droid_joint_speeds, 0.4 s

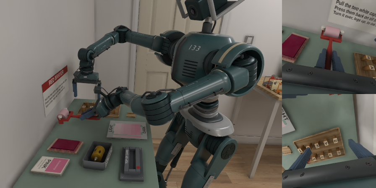R joints 103 54 -116 98 -85 74 -23, 472 -294 109, 0 0 -100, 91 -42 0, 110. L joints 71 2 -103 90 11 -65 -88, 512 -138 75, 77 -34 -54, -38 -92 4, 18. Torso joints 431. Base. Camera 615 698 520, -38 -85 -37, -92 38 7

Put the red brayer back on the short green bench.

[0.00, 0.00, 0.00, 0.00, 0.00, 0.00, 0.00, 0.00, -0.01, 0.00, -0.07, -0.08, -0.14, 0.12, -0.02, 1.00, 0.000, 0.000, 0.000, 0.000]
